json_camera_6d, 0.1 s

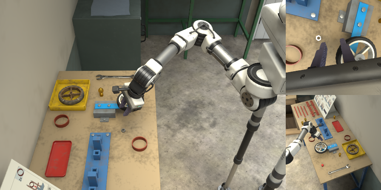R -80 62 1245, -39 59 71, -41 -80 43, 32. Base. Camera 1013, 0 -72 -69
{"arm": {"position": [-0.080, 0.062, 1.245], "rotation": [-0.824, 0.125, -0.553, -0.413, -0.800, 0.435], "gripper": 0.032}, "base": [0.000, 0.000, 0.000]}

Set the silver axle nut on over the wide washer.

{"arm": {"position": [-0.084, 0.081, 1.244], "rotation": [-0.778, 0.279, -0.564, -0.556, -0.723, 0.410], "gripper": 0.032}, "base": [0.000, 0.000, 0.000]}
